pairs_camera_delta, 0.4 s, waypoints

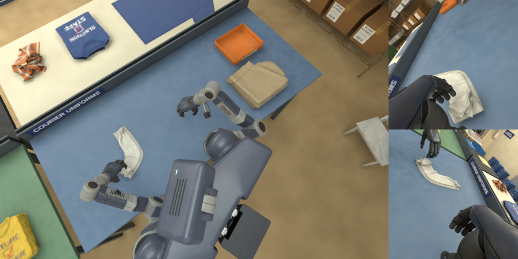R -31 -83 1136, 1 34 94, -100 7 -1, 44, tips 15 17 124, 21 76 125, 4 76 125, -13 77 122, -28 79 109. L -389 234 1128, 0 33 94, -36 88 -31, 59, tips 15 -10 124, 21 -84 125, 4 -84 125, -13 -85 121, -28 -87 110. Base. Camera 2016, -1 -33 -94

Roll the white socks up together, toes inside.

R: position x=-1 y=+0 z=+0 grip=+1 thumb thumb_x=+0 thumb_y=+0 thumb_z=+0 index index_x=+0 index_y=+0 index_z=+0 middle middle_x=+0 middle_y=+0 middle_z=+0 ring ring_x=+0 ring_y=+0 ring_z=+0 little little_x=+0 little_y=+0 little_z=+0 | L: position x=-5 y=+12 z=+0 rotation rx=+7.8 ry=+2.7 rz=-1.6 grip=-18 thumb thumb_x=+1 thumb_y=-11 thumb_z=+0 index index_x=+0 index_y=+7 index_z=+0 middle middle_x=+0 middle_y=+6 middle_z=+0 ring ring_x=+1 ring_y=+10 ring_z=+0 little little_x=+0 little_y=+11 little_z=-1 | base forward=+0 left=+0 turn_left=+0.0
